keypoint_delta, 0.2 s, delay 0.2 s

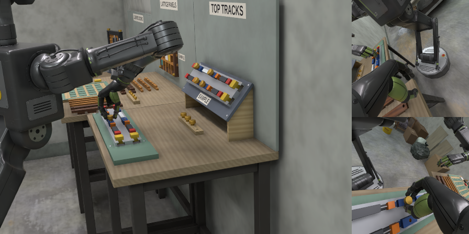R -269 448 1613, 0 100 -1, -92 0 39, 18, tips 14 30 124, 24 62 125, 6 62 125, -9 40 57, -22 40 52. L -557 450 1909, 0 100 0, -20 0 98, 30, tips 15 -24 124, 24 -69 125, 6 -70 125, -10 -40 66, -21 -39 60. Base. Camera 516, -2 28 96, 100 6 0

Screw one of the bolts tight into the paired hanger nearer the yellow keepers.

R500501500516500510486500492t501494501i500507500m500507500r500499504l500499504 L500500500t500500500i500500500m500500500r500500500l500500500 B500500500
